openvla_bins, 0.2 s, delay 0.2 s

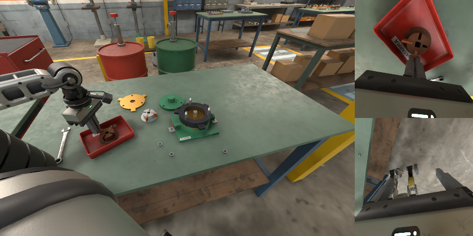R 347 118 173, 0 73 68, 83 38 -41, 110. L -295 41 516, 0 73 68, -15 68 -72, 4. Base. Head 34 43. Camera 1271, 0 -73 -68

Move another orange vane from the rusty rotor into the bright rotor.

128 128 128 128 128 128 255 140 117 132 128 128 128 0 128 128 128 128 128
